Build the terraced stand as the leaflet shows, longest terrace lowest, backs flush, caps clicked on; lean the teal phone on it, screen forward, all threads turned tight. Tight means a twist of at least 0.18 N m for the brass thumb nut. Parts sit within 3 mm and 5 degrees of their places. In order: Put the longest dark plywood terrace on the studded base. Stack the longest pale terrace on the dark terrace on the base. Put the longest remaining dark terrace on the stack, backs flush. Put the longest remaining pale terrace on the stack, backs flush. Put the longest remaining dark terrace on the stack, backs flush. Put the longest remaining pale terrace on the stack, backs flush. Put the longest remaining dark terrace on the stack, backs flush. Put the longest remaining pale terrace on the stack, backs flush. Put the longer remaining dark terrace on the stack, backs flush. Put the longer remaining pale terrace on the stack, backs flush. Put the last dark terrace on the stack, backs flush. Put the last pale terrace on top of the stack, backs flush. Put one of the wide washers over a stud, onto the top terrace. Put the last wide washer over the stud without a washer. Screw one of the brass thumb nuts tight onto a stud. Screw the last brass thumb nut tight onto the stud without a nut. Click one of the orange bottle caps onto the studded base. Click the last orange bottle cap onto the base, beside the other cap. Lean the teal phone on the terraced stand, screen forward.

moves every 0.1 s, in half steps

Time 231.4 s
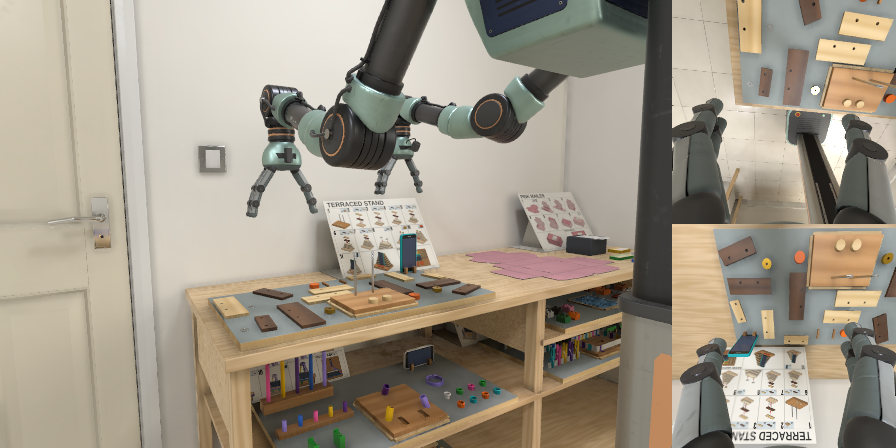C506 R548502539500600500413500451126t500425646i512574647m488574647e593462476 L470511473500600500587500549126t500575645i512426647m488426647e508480407

R502498497 L501498498t500499500i500501500m500501500
R516504494500514500500 L507506500t500491500i500509500m500509500
R537516492500538500500 L514520505500502500500t500488500i500512500m500512500
R564530487500552500500 L523534509500504500500t500489500i500511500m500511500
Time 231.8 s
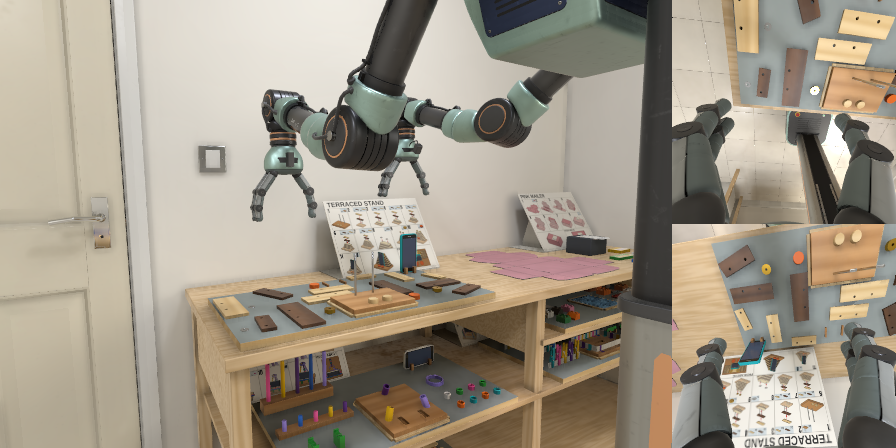C506 R553505538500600500406500467126t500425646i512574647m488574647e596465475 L471514473500600500587500549111t500565646i512436647m488436647e509480407

R582540478500556500500 L531544512500506500500t500492500i500511500m500511500
R588548463500558500500 L532548511t500494500i500511500m500511500
R585552448500558500500 L529546511502504501500t500494500i500511500m500511500
R571552433500556500500 L520530507502504501500t500494500i500511500m500511500
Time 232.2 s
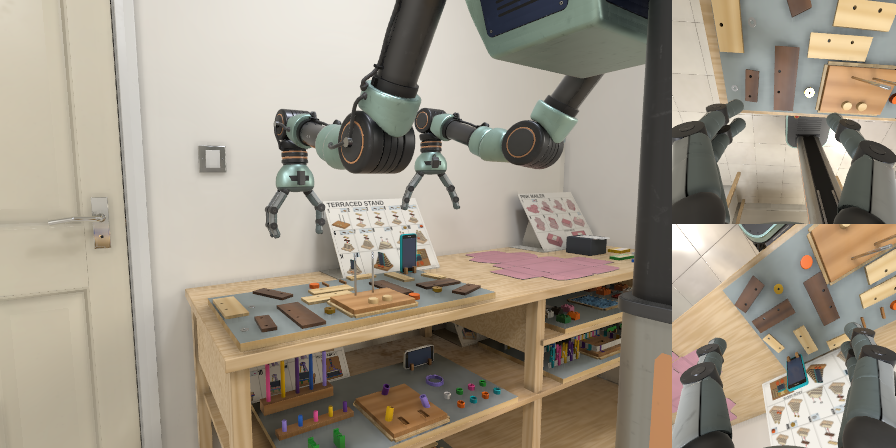C506 R570515530500600500400500508126t500425646i512574647m488574647e608478466 L477524476500600500589500546090t500556646i512449647m488449647e515482408

R557552420500556500500 L509514501t500493500i500511500m500511500
R541546419500556500500 Lt500492500i500504500m500504500
R528538427498556499500 Lt500492500i500504500m500504500
R516524450498542499500 Lt500491500
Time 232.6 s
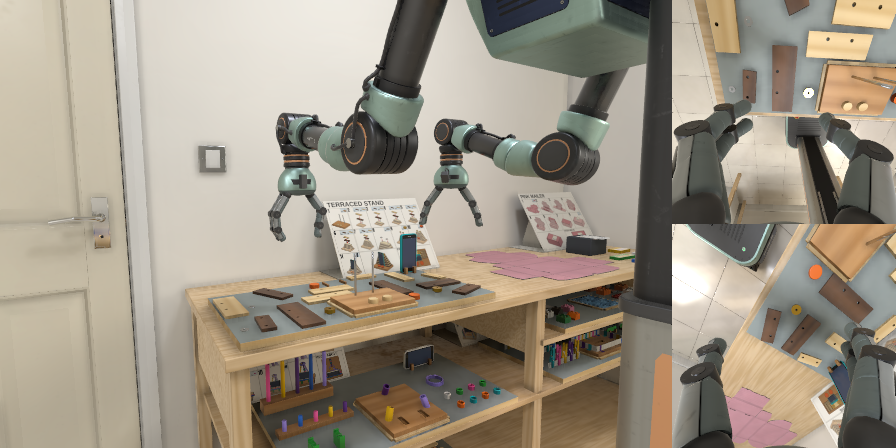C506 R578525514500600500412500547126t500425646i512574647m488574647e615487448 L478525476500600500589500545073t500547646i512457647m488457647e516482408

R508510479 Lt500499500i500504500m500504500
R502500497500504500500 Lt500489499i500513499m500513499
Lt500498500i500501500m500501500
Lt500495499i500502499m500502499
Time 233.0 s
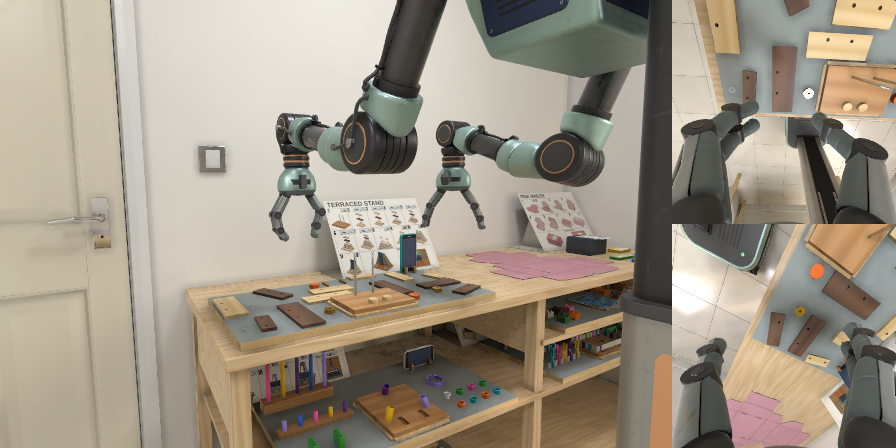C506 R579525513500600500414500551126t500425646i512574647m488574647e616488446 L478525477500600500589500545060t500540646i512463647m488463647e516482408

Lt500502500i500494500m500494500
R501498496 L502496497i500496500m500496500
R502496494 L504494495
hold
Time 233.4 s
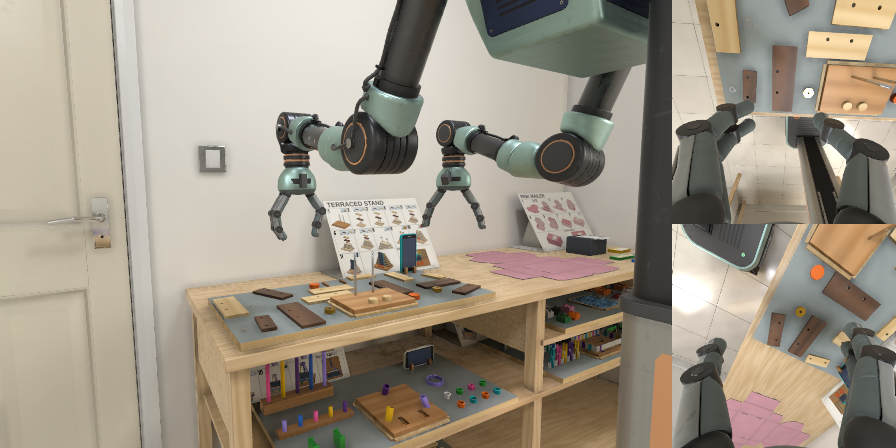C506 R579525512500600500414500551126t500425646i512574647m488574647e616488445 L478525476500600500589500545065t500542646i512459647m488459647e516482408

L502498497
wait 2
R501500498
R501508498e498510503 L501508498e498508503
R501524498e498526503 L501524498e498524503
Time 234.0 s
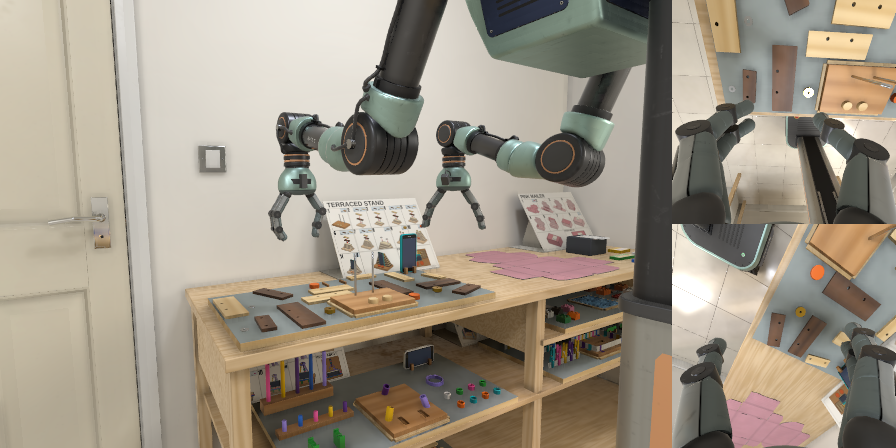C506 R579526513500600500414500551126t500425646i512574647m488574647e616489445 L478526476500600500589500545065t500542646i512459647m488459647e516483408

R501536498e498538503 L501534498e498536503
R501534498e498536503 L501532498e498536503
R501524498e498526503 L501524498e498526503
hold
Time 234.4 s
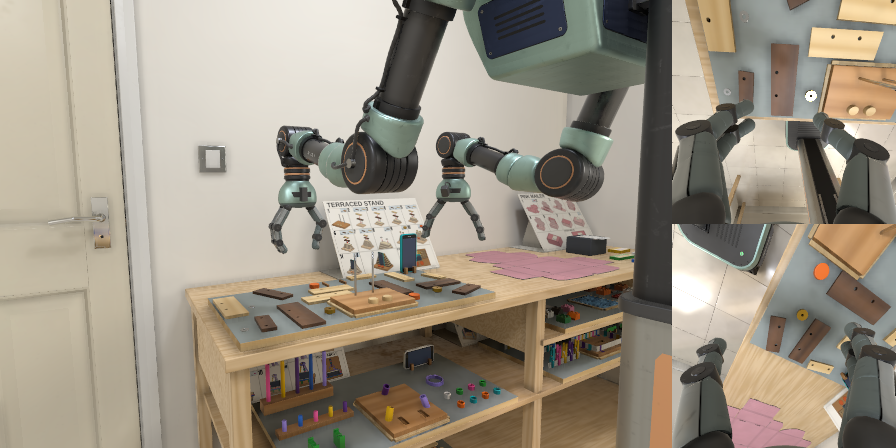C506 R579533513500600500414500551126t500425646i512574647m488574647e616496445 L478533476500600500589500545065t500542646i512459647m488459647e516490408

hold
hold
hold
hold
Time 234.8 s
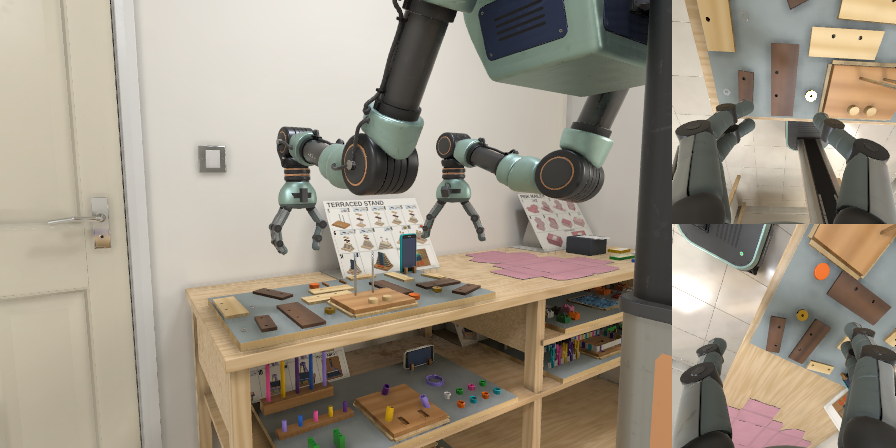C506 R579533512500600500414500551126t500425646i512574647m488574647e616496445 L478533476500600500589500545065t500542646i512459647m488459647e516490408

L501522498
L501550498
L501576498
L501594498500500500500
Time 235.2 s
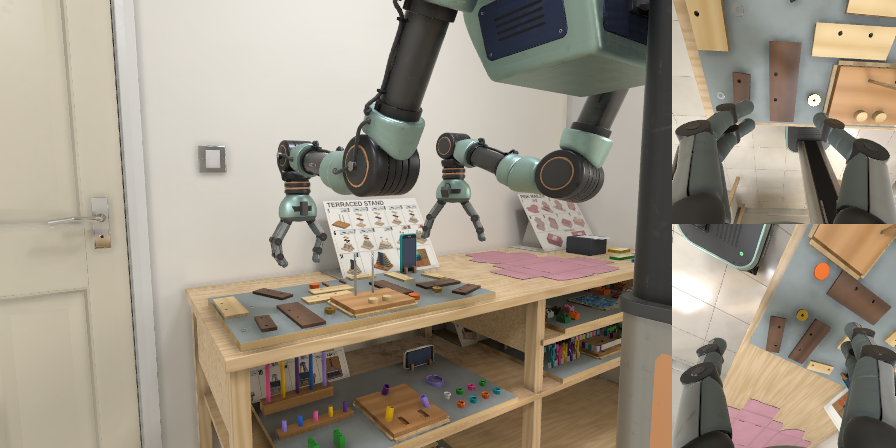C506 R579533513500600500414500551126t500425646i512574647m488574647e616496445 L478543476500600500589500545065t500542646i512459647m488459647e517491407

L501596498
L501588498
L500568500
L501546498
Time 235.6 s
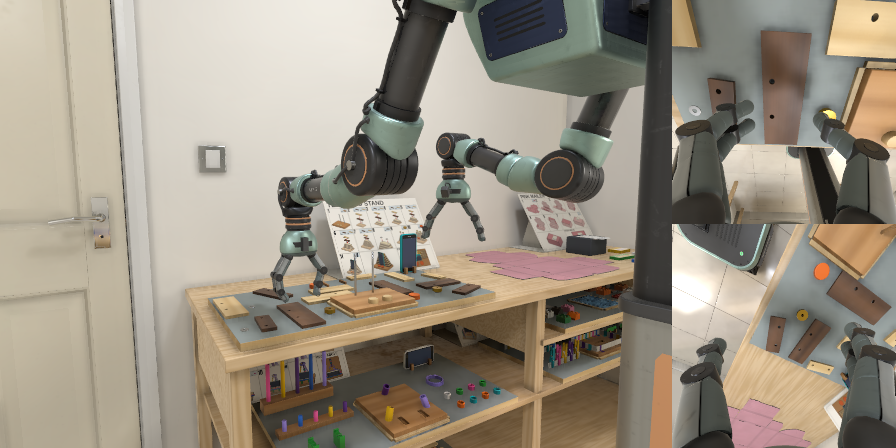C506 R579533513500600500414500551126t500425646i512574647m488574647e616496445 L478562476501600499589500545065t500542646i512459647m488459647e516490408

L501520498
L502506497
hold
hold
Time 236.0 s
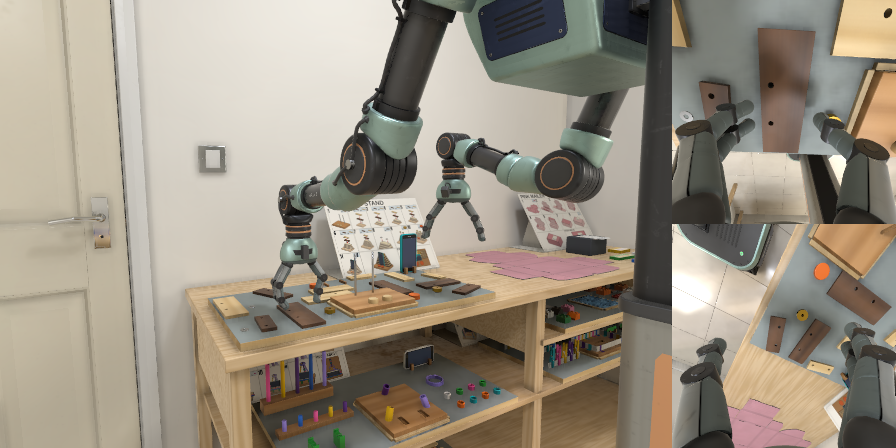C506 R579533512500600500414500551126t500425646i512574647m488574647e616496445 L478565476500600500589500545065t500542646i512459647m488459647e516490408

hold
hold
L500498500
hold
hold
L501498498
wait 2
L501500498
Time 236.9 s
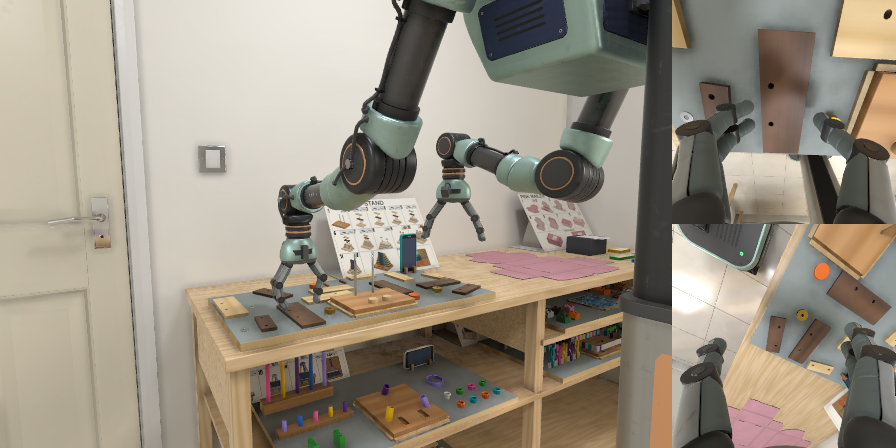C506 R579533512500600500414500551126t500425646i512574647m488574647e616496445 L478565476500600500589500545065t500542646i512459647m488459647e516490408

L503504500
L503508500
L501510498
L501510498
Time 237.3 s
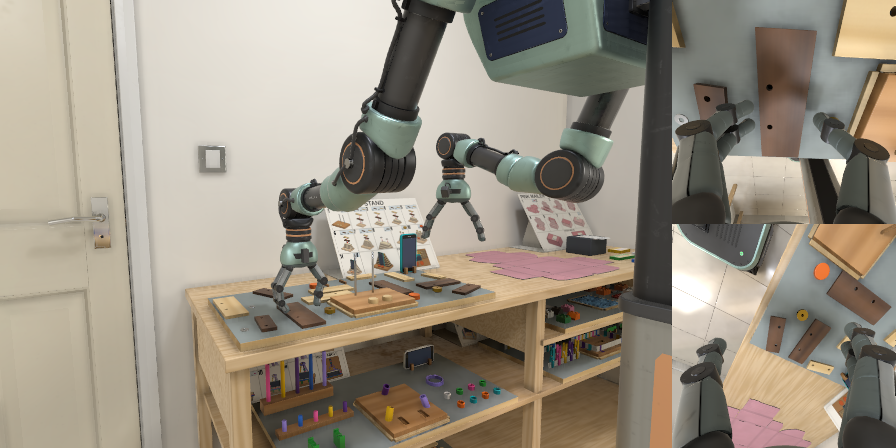C506 R579533513500600500414500551126t500425646i512574647m488574647e616496445 L478567476500600500589500545065t500542646i512459647m488459647e516490408

L500508500
L501506498
L501506498
L501506498
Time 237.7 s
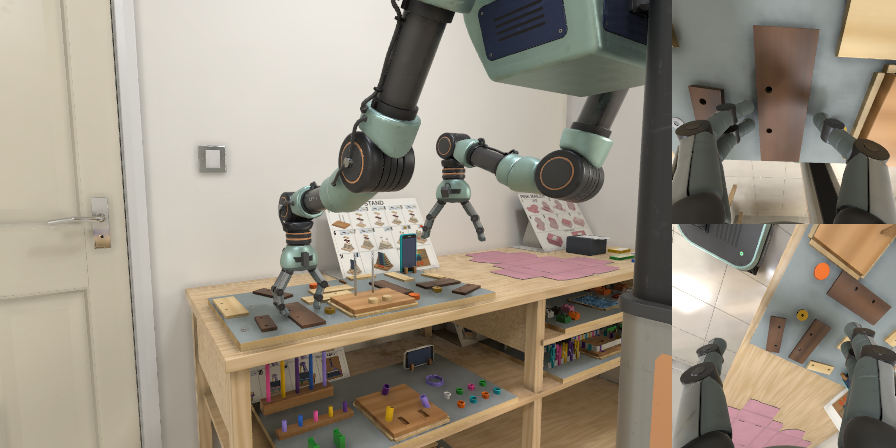C506 R579533512500600500414500551126t500425646i512574647m488574647e616496445 L478569476500600500589500545065t500542646i512459647m488459647e515489409

L501506498499498502500
L501508498
L501508498
L501508498
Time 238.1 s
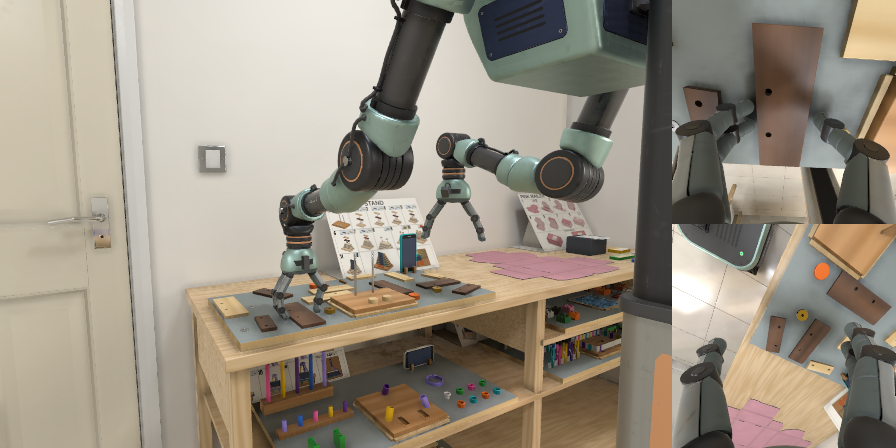C506 R579533512500600500414500551126t500425646i512574647m488574647e616496445 L478571476500600499589501546066t500542646i512459646m488459647e515489410

L501506498
L501498498
hold
hold
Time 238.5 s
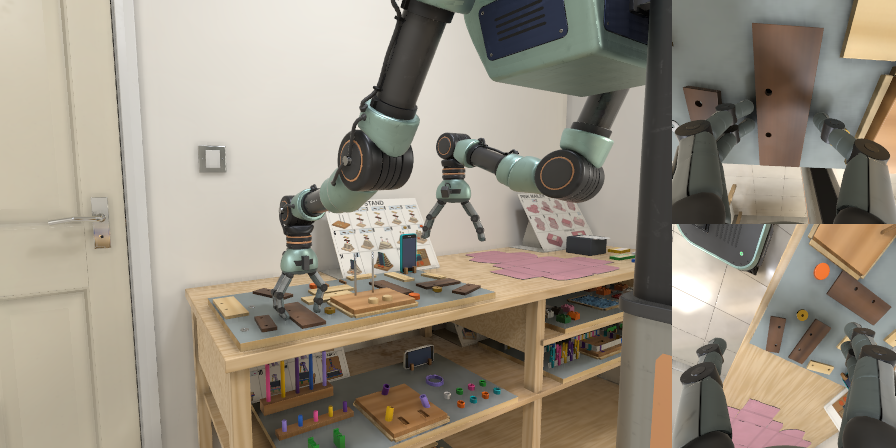C506 R579533513500600500414500551126t500425646i512574647m488574647e616496445 L478571477500600499589501546066t500542646i512459646m488459647e515489410

hold
hold
hold
L501494498501502498500
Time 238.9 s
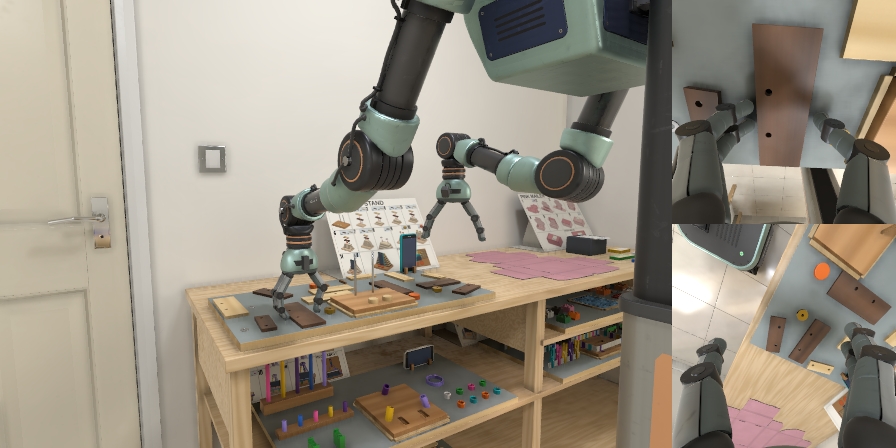C506 R579533512500600500414500551126t500425646i512574647m488574647e616496445 L478571477500600499589500546066t500542646i512459646m488459647e515489410

L501492498t500496500i500504500m500504500
Lt500495500i500505500m500505500
Lt500495500i500505500m500505500
Lt500495500i500505500m500505500
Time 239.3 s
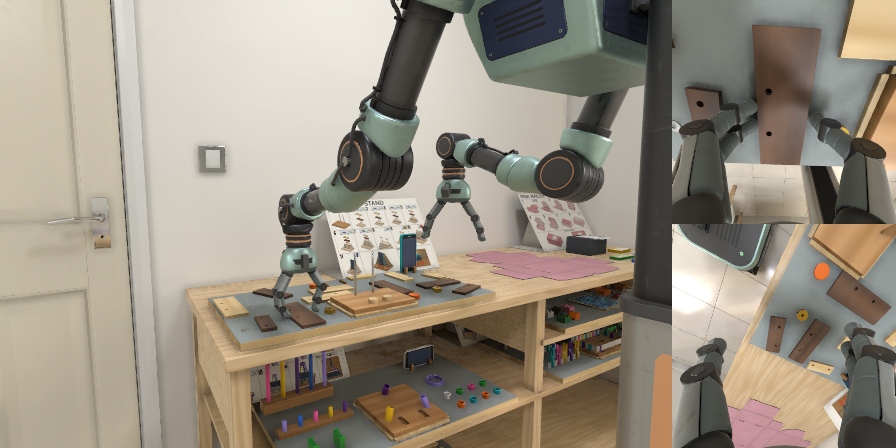C506 R579533512500600500414500551126t500425646i512574647m488574647e616496445 L478570477500600500589500545057t500537646i512463647m488463647e515489410

Lt500495500i500505500m500505500
Lt500495500i500505500m500505500
Lt500496499i500503500m500503500
Lt500494498i500504499m500504499
L501498498t500493498i500505499m500505499
Lt500495499
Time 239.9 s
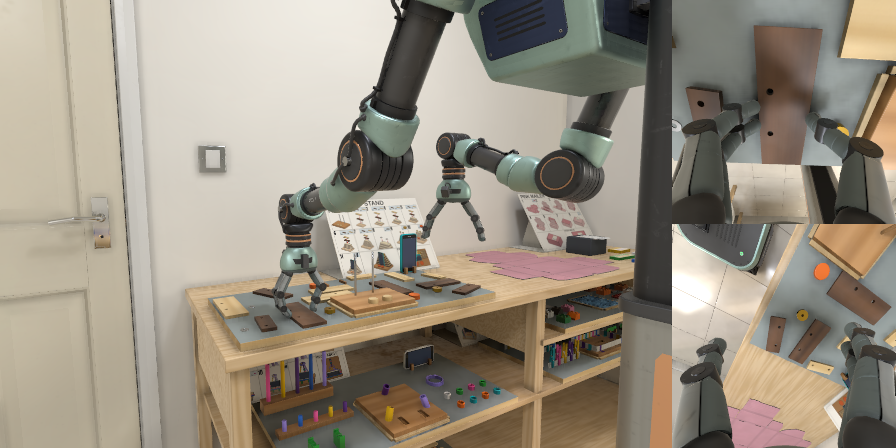C506 R579533512500600500414500551126t500425646i512574647m488574647e616496445 L478570477500600500589500545048t500532645i512466646m488467646e515489410

Lt500496500i500505500
Lt500496500m500504500
Li500505500m500505500
Lt500495499i500506499m500505499
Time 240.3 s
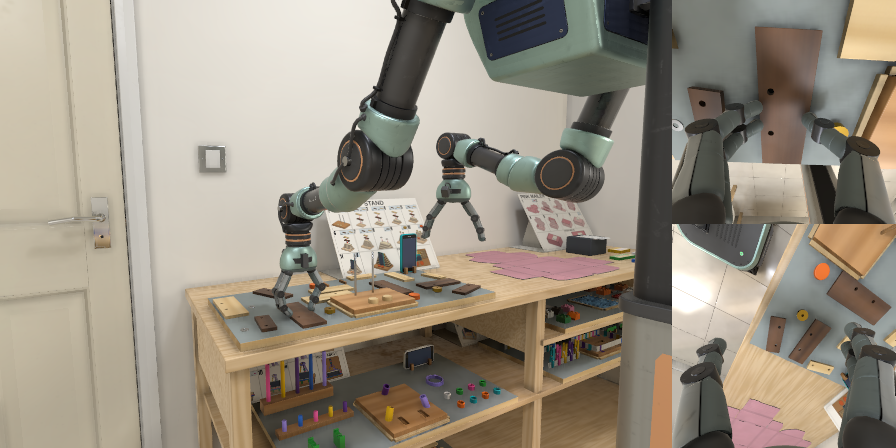C506 R579533512500600500414500551126t500425646i512574647m488574647e616496445 L478570477500600500589500545042t500528644i512469646m488469646e515489410

Lt500495499i500506499m500506499
Lt500494499i500507499m500507499
Lt500493499
Lt500492498i500507499m500507499
Lt500491498
Li500508499m500508499
Lt500490497i500509498m500509498
Lt500489497m500510498
hold
L504500498t500487496i500511498m500511498
L505488496
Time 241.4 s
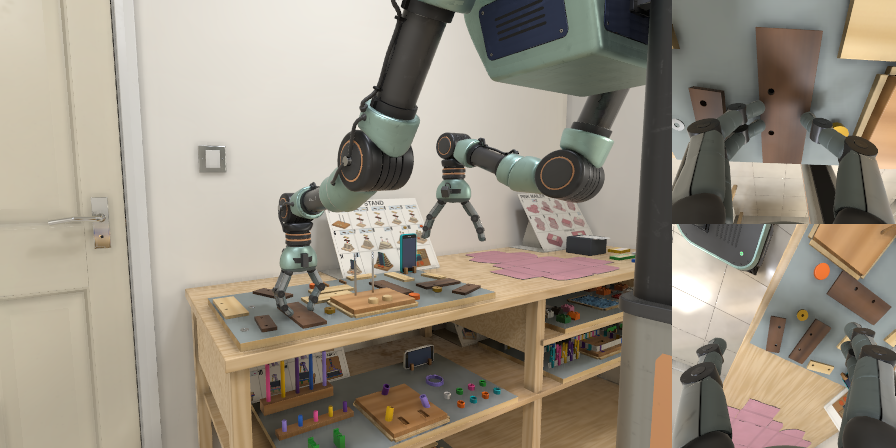C506 R579533512500600500414500551126t500425646i512574647m488574647e616496445 L477569477500600500589500545039t500527645i512471646m488471646e515489410

L506470495501504498500t500485495i500512497m500512497
L513446485503520500500
L525432471500540500500t500483495i500514497m500514497
L534428463500556500500
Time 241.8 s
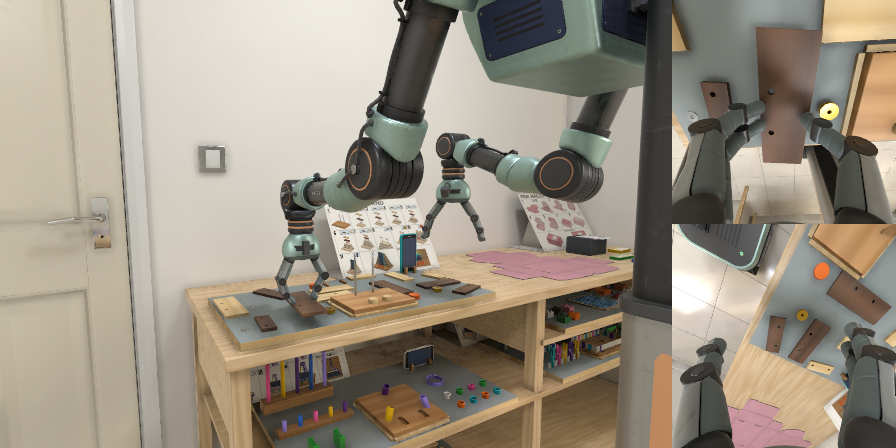C506 R579533513500600500414500551126t500425646i512574647m488574647e616496445 L480560474500600500595499531039t500527645i512471646m488471646e519493404

L538430461500568500500t500482494i500515496m500515496
L539432459500572500500
L540434458498572499500t500480493i500516495m500516495
L542434456498574499500
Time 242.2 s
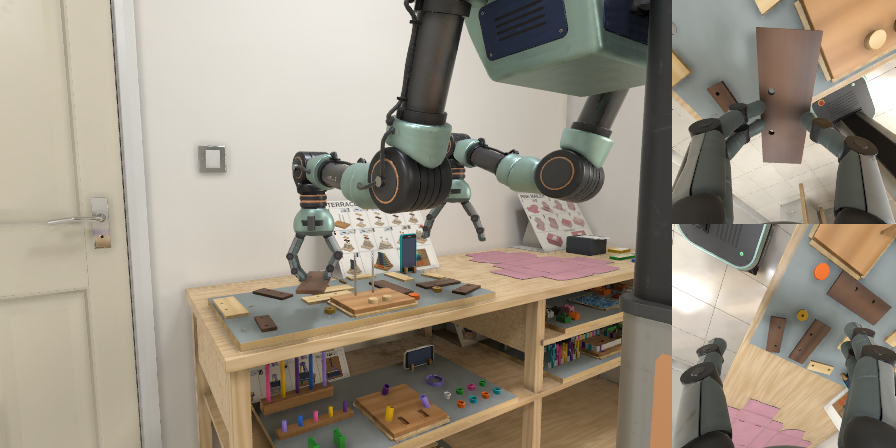C506 R579533512500600500414500551126t500425646i512574647m488574647e616496445 L488546465500600501598500481038t500527645i512472647m488472647e527497396

L540436458498574499500
L538438461498574499500
L533448465498568499500
L521470478498542499500
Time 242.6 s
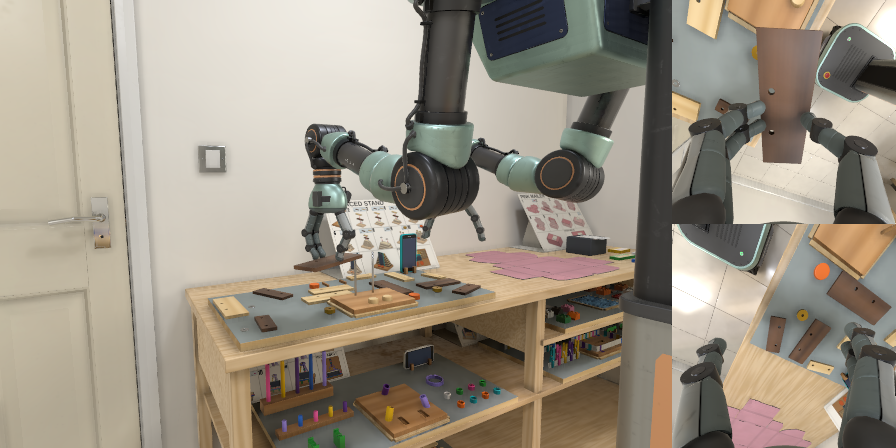C506 R579533512500600500414500551126t500425646i512574647m488574647e616496445 L496533457501600500575500434038t500527645i512472647m488472646e535498391

hold
hold
L500498500
B500500499
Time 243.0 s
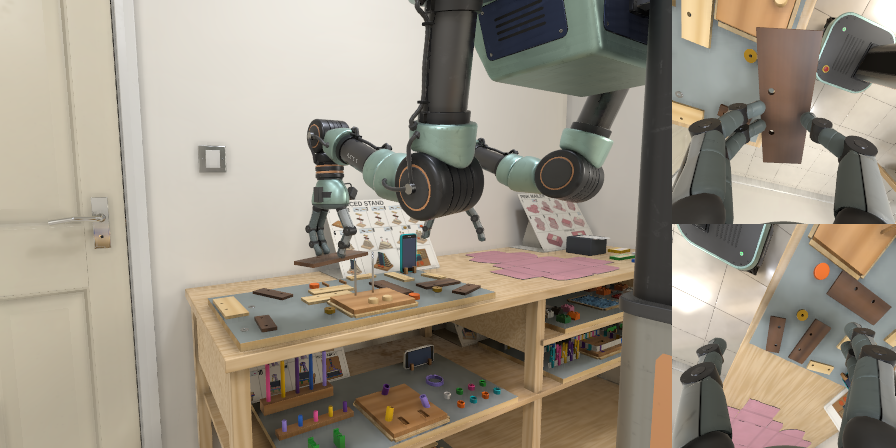C506 R579533513500600500414500551126t500425646i512574647m488574647e616496445 L497532456501600499571499429038t500527645i512472647m488472646e536498391

B504499490
B510498474
B517497457
B522497444
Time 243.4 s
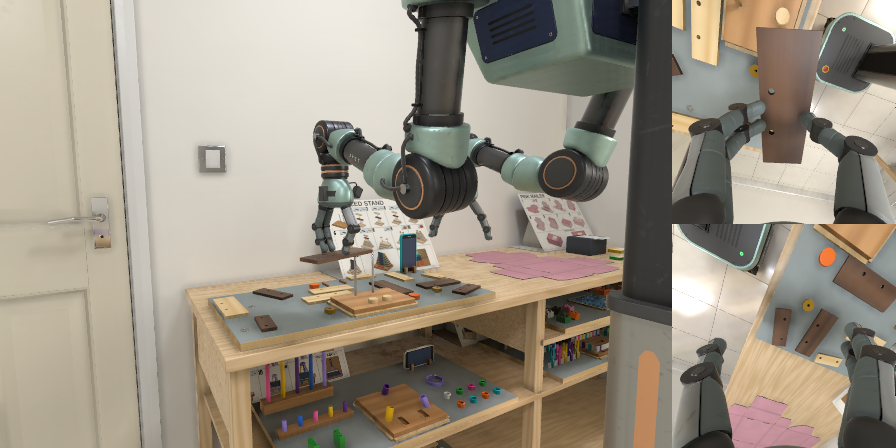C506 R586533516500600500417500556126t500425646i512574647m488574647e618496447 L501532465501600500566499425038t500527645i512472647m488472646e535498399

B525496436
B525495435
B523495440
B519497450
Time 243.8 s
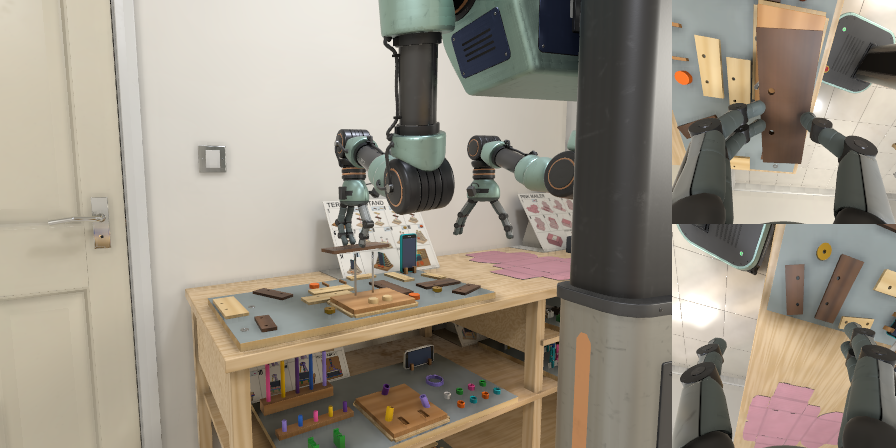C506 R607533527500600500429500571126t500425646i512574647m488574647e626496452 L513532493501600499551498414038t500527645i512472647m488472646e535498420

L503496493502500501500 B512498465
B505499483
hold
L497496495
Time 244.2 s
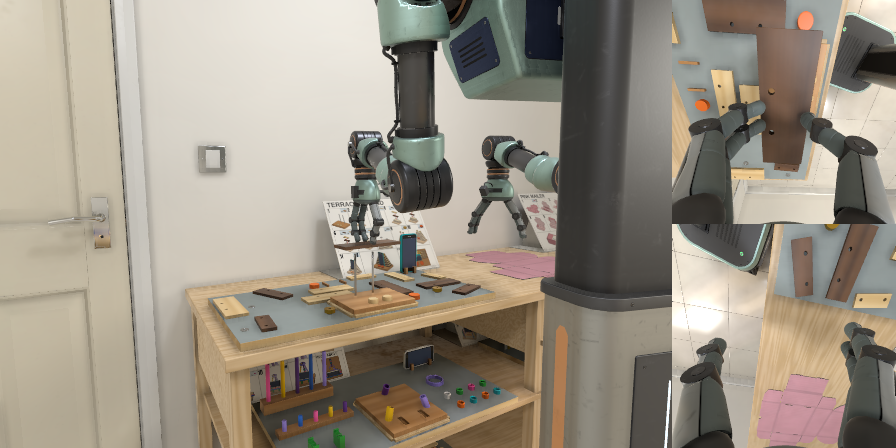C506 R615533528500600500434500575126t500425646i512574647m488574647e629496452 L520532500501600499545499411038t500527645i512472647m488472646e536498426

hold
hold
hold
hold
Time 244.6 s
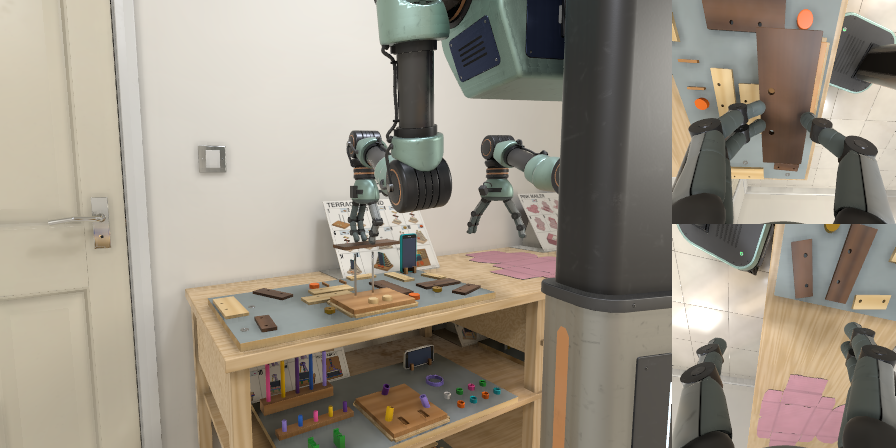C506 R614533528500600500434500575126t500425646i512574647m488574647e629496453 L519532500501600499545499411038t500527645i512472647m488472646e536498427

hold
hold
L501504496
L503512499501500503500
